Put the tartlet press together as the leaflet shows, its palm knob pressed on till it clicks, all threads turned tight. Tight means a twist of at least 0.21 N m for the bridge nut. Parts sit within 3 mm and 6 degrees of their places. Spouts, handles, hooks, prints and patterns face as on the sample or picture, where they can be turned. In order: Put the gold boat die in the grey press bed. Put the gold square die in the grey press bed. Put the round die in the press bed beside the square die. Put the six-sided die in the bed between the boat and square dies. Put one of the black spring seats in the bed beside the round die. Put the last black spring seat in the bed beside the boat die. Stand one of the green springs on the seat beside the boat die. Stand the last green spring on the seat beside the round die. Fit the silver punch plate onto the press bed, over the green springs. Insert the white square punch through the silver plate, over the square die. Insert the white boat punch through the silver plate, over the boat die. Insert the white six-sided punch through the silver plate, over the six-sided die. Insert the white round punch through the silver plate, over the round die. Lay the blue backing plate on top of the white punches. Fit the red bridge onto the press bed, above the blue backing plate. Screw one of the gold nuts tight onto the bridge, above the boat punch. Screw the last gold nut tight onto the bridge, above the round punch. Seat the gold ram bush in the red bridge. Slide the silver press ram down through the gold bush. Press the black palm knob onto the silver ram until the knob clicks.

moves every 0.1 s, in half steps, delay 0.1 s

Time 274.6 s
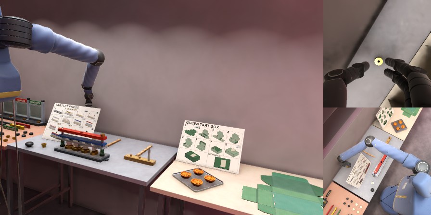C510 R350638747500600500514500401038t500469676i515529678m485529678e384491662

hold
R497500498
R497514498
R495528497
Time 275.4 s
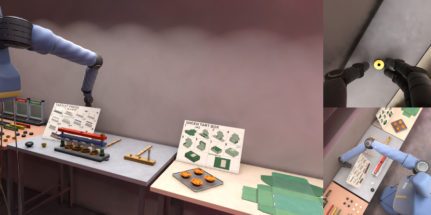C510 R350647747500600500514500401038t500469676i515529678m485529678e382497662

R499506497
hold
hold
hold
Rt500503501i500495500m500497501
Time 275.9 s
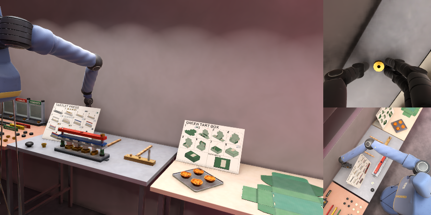C510 R350649747500600500514500401038t500469676i515529678m485529678e381499662

Rt500504501m500496501
Rt500504500i500495500m500495500
Rt500506500i500494500m500494500
Rt500506500i500495500m500494500
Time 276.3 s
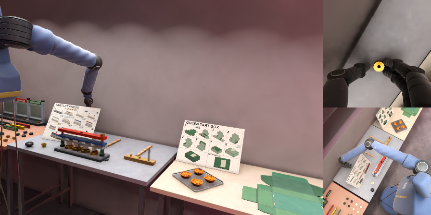C510 R350649747500600500514500401029t500473677i515524678m485525678e381499662

Rt500505500i500494500m500494500
Rt500505500i500494500m500494500
Rt500506500i500494500m500494500
Rt500501499i500499499m500498499
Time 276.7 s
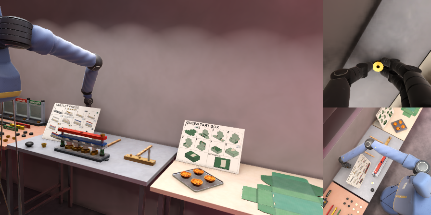C510 R350649747500600500514500401018t500479677i515519679m485519679e381499662

Rt500505498i500496498m500496498
Rt500509496i500493497m500493497
Rt500513495i500491497m500491497
Rm500491497
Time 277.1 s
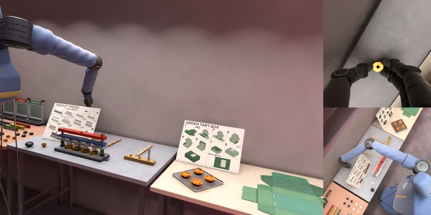C510 R350649747500600500514500401016t500480677i515518678m485518678e381499662

Ri500491497m500490497
hold
hold
R498474499
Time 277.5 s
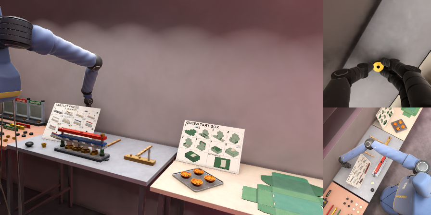C510 R350649747500600500514500401015t500481676i515518678m485518678e381499662

R498446499
R498418499
R498400496
R496390495
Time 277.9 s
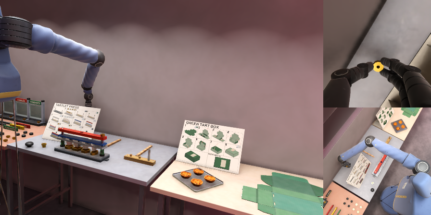C510 R350636747500600501514501401015t500481676i515518678m485518678e385492661

R498390492498496499500e517432498
R496390484497490501500e519426495
R495392474497484501500e528426488
R495396460498474499500e533424480
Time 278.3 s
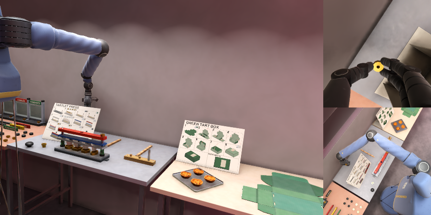C510 R349615745500600501517501401015t500481676i515518678m485518678e392475659

R494404448498468499500e532430477
R492412442497464501500e531434474
R493420440497462501500e531436472
R493430440497462501500
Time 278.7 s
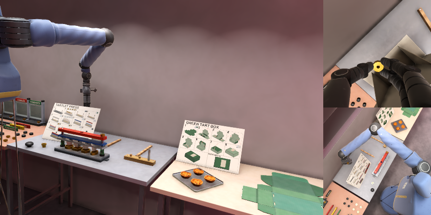C510 R348592734500600501542501409015t500481676i515518678m485518678e401458653

R493438440497462501500
R491450439498462499500
R491460439498462499500
R491468439497462501500
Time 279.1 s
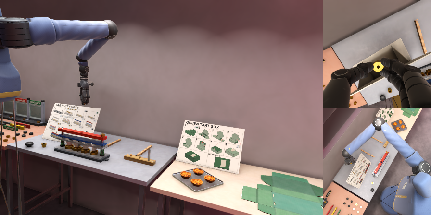C510 R347580721500600502566501425015t500481676i515518678m485518678e408445645

R493474440497462501500
R493480440498462499500e515472479
R493484440498464499500
R491490439497464501500
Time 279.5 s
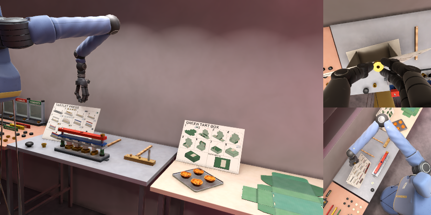C510 R346576709500600501583501445015t500481676i515518678m485518678e413438639

R491494439497462501500
R493498440500462500500
R493502440500464500500
R492504438498464499500
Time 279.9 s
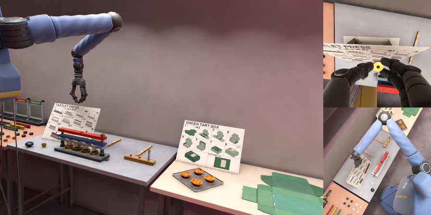C510 R345575695500600501597500474015t500481676i515518678m485518678e417435634

R493506440498462499500e530528480
R493508440497462501500e533536480
R493512440499462502500e526520480
R493512440500464500500
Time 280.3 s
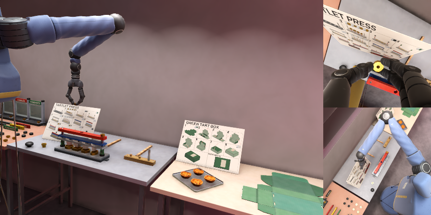C510 R344577681500600501600500503015t500481676i515518678m485518678e422438630

R491512439498464499500
R491512439498462499500e526534483
R493514440500462500500e535546476
R496514440499464502500
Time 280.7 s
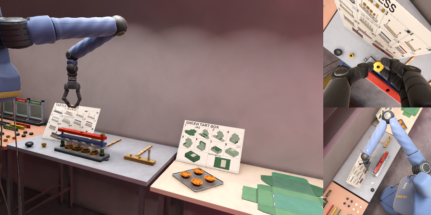C510 R343580668500600501595499531015t500481676i515518678m485518678e426441627

R496514440498464499500
R493512440498462499500
R491514439500462500500
R491514439500464500500
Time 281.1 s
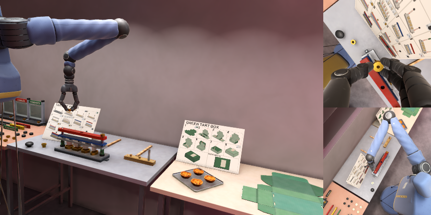C510 R343584655500600501582500557015t500481676i515518678m485518678e430446624

R494516439500464500500e523532481
R493524440497462501500e528556479
R494534443497464501500
R496556456500474500500
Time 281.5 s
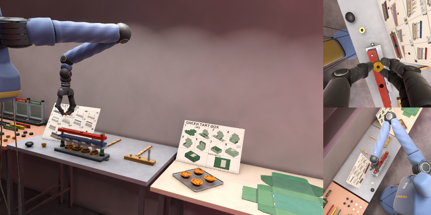C510 R342589642500600500562500578015t500481676i515518678m485518678e434453622

R496572472500484500500
R495564485500492500500
R498544496
R498522496
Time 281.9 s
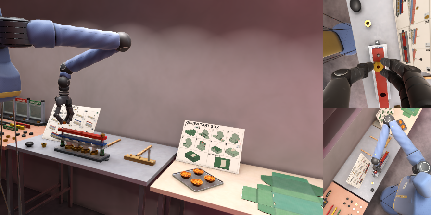C510 R341602637500600500554500584015t500481676i515517678m485518678e434465623

R498504496
Rt500511496m500490496e503496495
hold
hold
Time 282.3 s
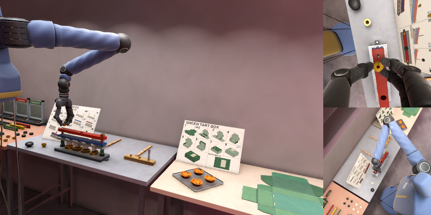C510 R341605637500600500554500584015t500481676i515517678m485518678e434467623

hold
hold
R498498499
hold
hold
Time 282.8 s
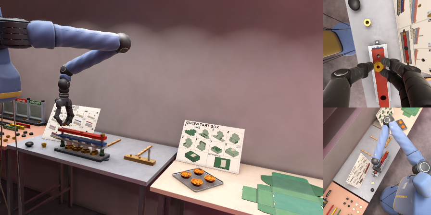C510 R342606637500600500554500584015t500481676i515517678m485518678e434467623

R485502505501500498500
R477506512
R476508514501500498500
R482508508
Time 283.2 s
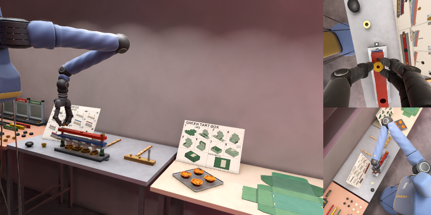C510 R339607639500600501554499584015t500481676i515517678m485518678e431468627

R490508501
R497506498
R499504497
R498504499502504501500
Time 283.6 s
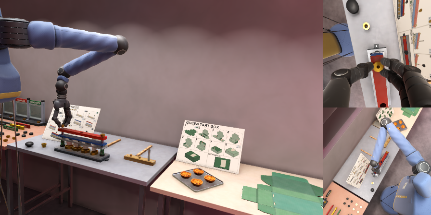C510 R337609640501600501554499584015t500481676i515517678m485517678e429470629

R496504500502520501500
R496502500501540498500
R495500501501564498500e501506503
R496500502500586500500
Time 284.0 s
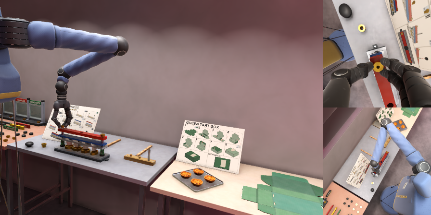C510 R337610640501600502566498575015t500480676i515517678m485517678e430471629

R496502502500594500500e509512493
R496500502500596500500
R496500502502596501500e510510492
R498500503502596501500
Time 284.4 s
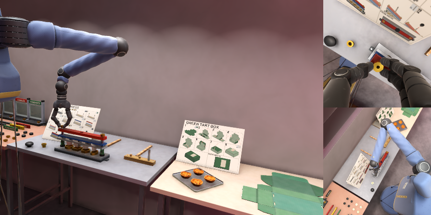C510 R337610640501600500600499508015t500480676i515517678m485518678e430473629

R498500503500598500500
R498502503500598500500
R498500503500596500500e507508488
R499500502501596498500
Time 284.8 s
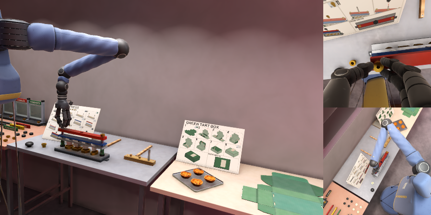C510 R337610641501600500579499439015t500481676i515517678m485518678e431476627

R499502502501596498500
R501500503502596501500e515514479
R502500501502596501500
R500500500500596500500
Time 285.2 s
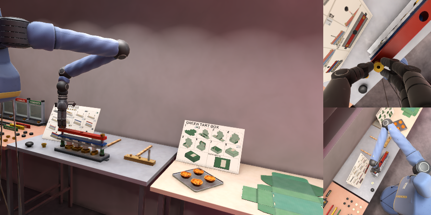C510 R338610641500600499519500402015t500481676i515517678m485518678e432477626

R500500500500596500500e512510484
R500500500501596498500
R499500497501598498500
R499500497502598501500e512512479
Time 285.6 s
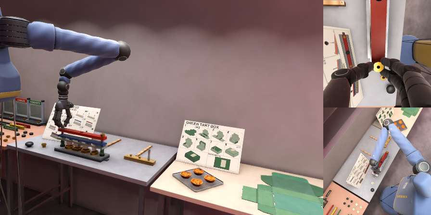C510 R338610641500600499449499414015t500481676i515518678m485518678e434479624

R499500497502596501500
R499500497500596500500
R498500496500596500500e504512489
R498500496501596498500
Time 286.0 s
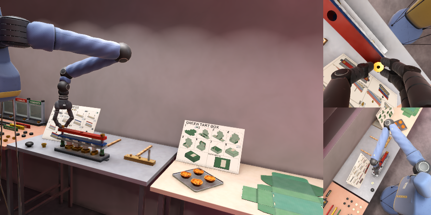C510 R339610641499600500405499470015t500481676i515517678m485518678e436482621

R497500498500594500500
R497500498500594500500e509508489
R497500498500594500500
R495500497501592498500
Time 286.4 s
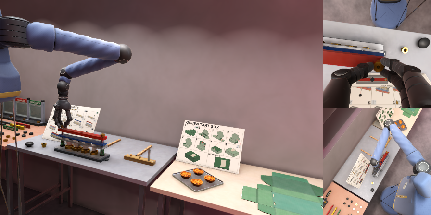C510 R339610640499600501408499540015t500481676i515517678m485518678e436484620

R495500497501592498500e505508496
R494500499500592500500
R494500499500592500500
R494500499500592500500e504512493
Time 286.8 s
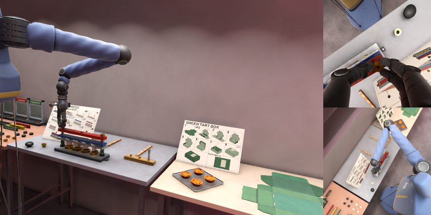C510 R338610640500600501456499590015t500480676i515517678m485517678e436485620

R494500499500590500500
R496500500500560500500
R496500500500524500500
hold
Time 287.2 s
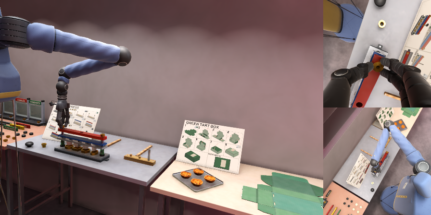C510 R338610640500600501506499600015t500480676i515517678m485517678e436487620

hold
Rt500509497i500493498m500491497
R497500498501498498500t500504499i500497499m500496499
R497500498501494498500t500499500i500501500m500501500
R497500498500492500500t500498500i500502500m500502500e507498492
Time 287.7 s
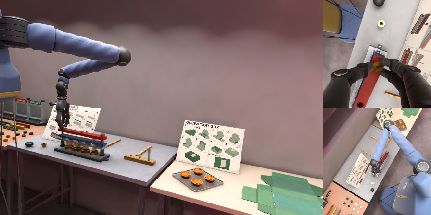C510 R338610640501600502506498600016t500480677i515517678m485518678e436488620

R498500499500486500500t500497500i500503500m500503500e507496492
R498500499500472500500t500496500i500504500m500504500
R499496497500444500500t500494500i500507500m500506500
R499494497500420500500t500496500e509492489
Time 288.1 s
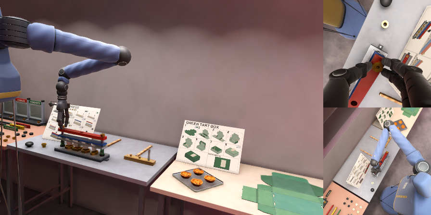C510 R338610640500600501488499599023t500476677i515521678m485521678e436487620

R501494498498410499500t500498500
R501496498498408499500e505486496
R500496500498408499500
R500494500500408500500
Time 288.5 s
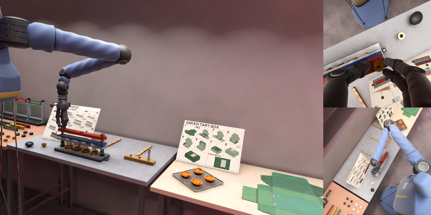C510 R339610640500600501428499569031t500473677i515526678m485525678e436485620

R499496502500408500500e506490494
R499498502500406500500
R499498502501406498500
R499496502501408498500e500488500
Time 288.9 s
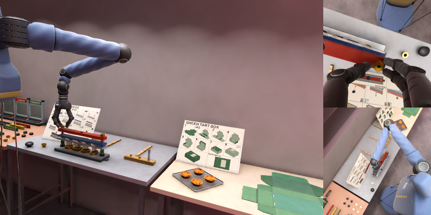C510 R339610640500600501400500505031t500473677i515526678m485525678e436483621

R496496502498408499500
R496498502498408499500
R495498501500408500500e504494498
R495498501500406500500
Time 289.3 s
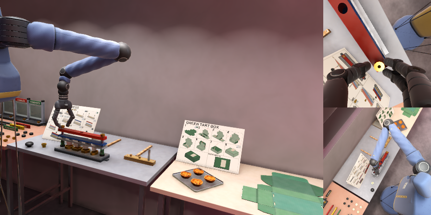C510 R339610641500600500421500439031t500473677i515526678m485525678e435481622

R493498500500406500500e499492502
R494498499500408500500
R496496500500408500500
R494498499500408500500e499490502
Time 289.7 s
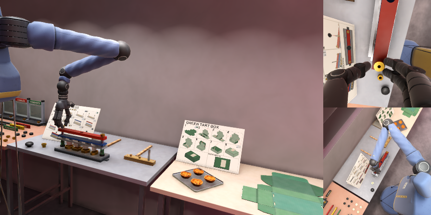C510 R338609642500600500471500404031t500473677i515526678m485525678e434479624

R494498499500406500500
R494496499500404500500
R493496496500404500500e503492499
R494498494500404500500e502488501
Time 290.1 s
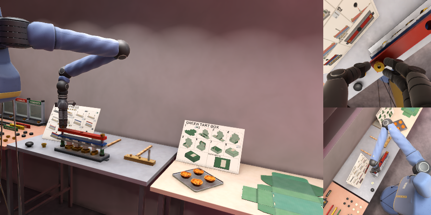C510 R338609642500600500550500414031t500473677i515526678m485525678e433477625

R496498495500404500500
R495498497500406500500
R496498495500406500500e503490499
R497496494500406500500
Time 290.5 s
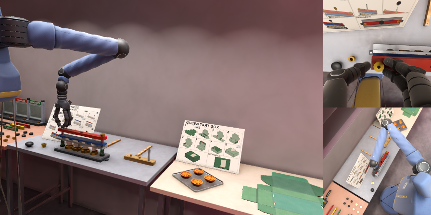C510 R337610641500600500595500469031t500473677i515526678m485525678e431475627

R497496494500408500500
R499498495500408500500e505492496
R498498496500408500500
R499498495500408500500
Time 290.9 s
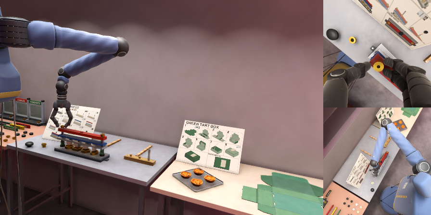C510 R337610640500600501592500539031t500473677i515526678m485525678e431473628

R500496496500408500500e505488496
R500498496500414500500
R498498499500446500500
hold
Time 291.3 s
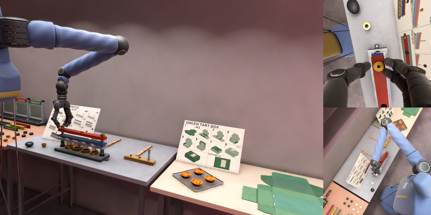C510 R337609640500600501554500584031t500473677i515526678m485525678e430471628

hold
hold
Rt500505500i500495500m500495500
R497498498500504500500
R497498498500510500500t500505500i500495500m500495500
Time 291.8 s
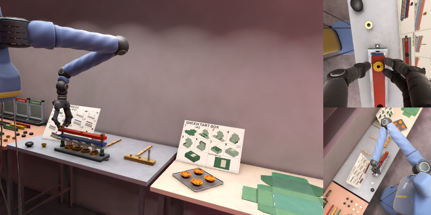C510 R337609640500600500547500588029t500474677i515525678m485525678e430471628

R497498498501518498500t500505500i500495500m500495500
R496498500501548498500t500505500i500495500m500500499
R496496500500578500500t500502500i500501500m500501500
R496496500500592500500t500504499i500498499m500496499e509506493
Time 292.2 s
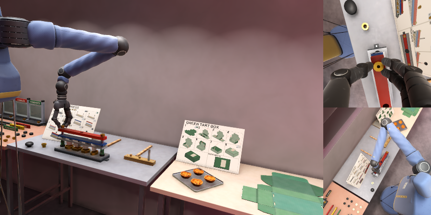C510 R337610640500600501564499577019t500480677i515520678m485521678e430472628

R497498501500594500500t500508496i500494497m500492498
R496498502500594500500t500513494i500489496m500488496e508508491
R496498502500594500500
R496496502501594498500i500490497m500490497
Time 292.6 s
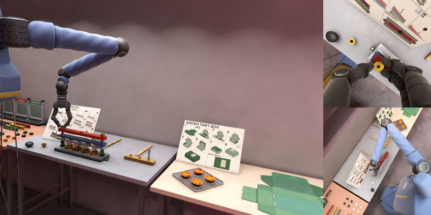C510 R337610640500600500599500517016t500481676i515519677m485519678e431473628

R499496502501594498500t500512495e510506492
R499496502502594501500
R499496502502596501500
R501496503500596500500e510506487
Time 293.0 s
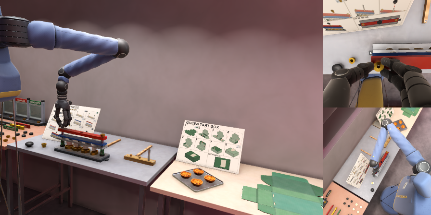C510 R337610641500600500585500448015t500482676i515518678m485519678e432476626

R501496503501594498500
R502496501501594498500
R502496501500594500500e513510482
R503496499500594500500
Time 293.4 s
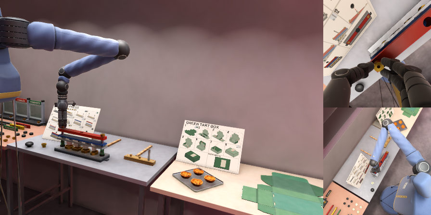C510 R338610641500600500529500404015t500482676i515518678m485519678e433478625

R503496499503594499500e508506486
R501496498503594499500
R501496498500594500500
R502496497500594500500e508506486
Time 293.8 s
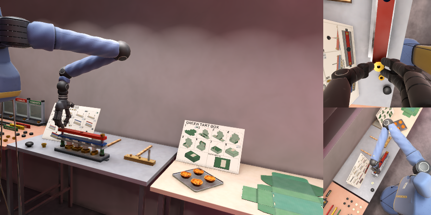C510 R338610641500600501458501409015t500482676i515518678m485519678e434480623

R502496497501596498500
R500496496501596498500
R500496496500594500500e511506485
R500496496500594500500
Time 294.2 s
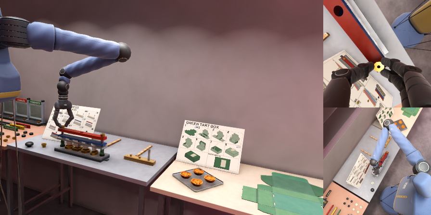C510 R339610641500600501408500460015t500482676i515519678m485519678e435482622

R499496495501594498500
R499496495501594498500e505508491
R498498496500594500500
R496498495500594500500e508506491
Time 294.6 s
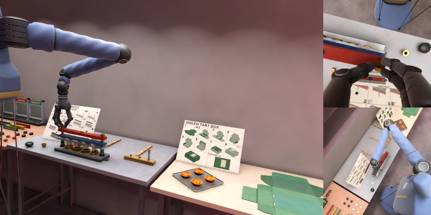C510 R339610640500600501405500530015t500482676i515519678m485519678e436483621

R496496495500594500500
R496496495501594498500
R495496497501596498500e502506497
R495496497500596500500
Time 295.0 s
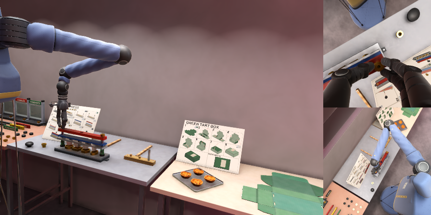C510 R339610639500600501441499581015t500482676i515519678m485519678e436486620

R495498497500592500500
R497496498500562500500e504504493
R497496498500524500500
hold
